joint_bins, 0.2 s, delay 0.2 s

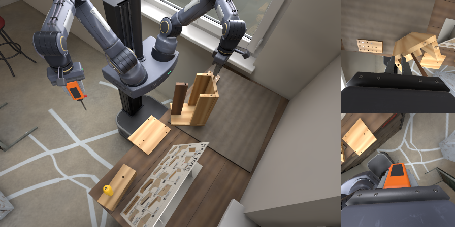R joints 10 -31 -34 101 -32 91 -17, 102 -501 353, 0 0 -100, -50 -86 0, 42. L joints -11 41 40 70 -39 93 55, 481 10 338, 1 0 -100, 8 -100 0, 18. Torso joints 589. Base. Camera 653 -681 970, -26 47 -84, 79 60 9

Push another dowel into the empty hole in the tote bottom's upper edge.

128 128 128 128 128 128 128 74 130 129 127 133 127 122 129 42 128 128 128 128
